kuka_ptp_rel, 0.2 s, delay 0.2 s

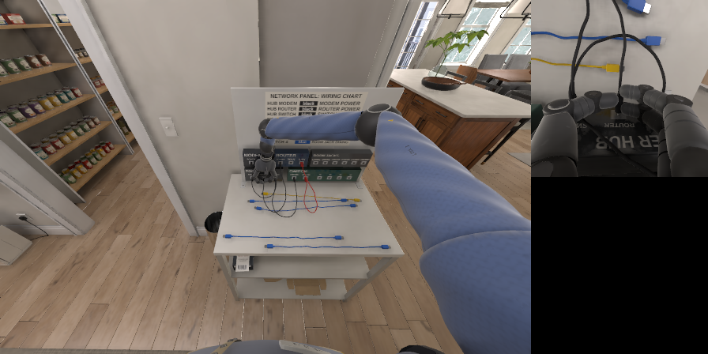R joints 89 14 -109 72 -65 3 60, 907 8 85, 7 8 -99, 1 100 8, 2, tips 0 -13 160, 15 9 161, -15 13 161. Torso joints 855. Base. Head 0 42. Camera 142 -4 817, 74 0 -67, 0 -100 0

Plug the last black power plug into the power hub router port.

PTP_REL {A1 -0.05, A2 -0.11, A3 -0.04, A4 -0.36, A5 0.03, A6 0.11, A7 -0.21}
GRIP(0.4)
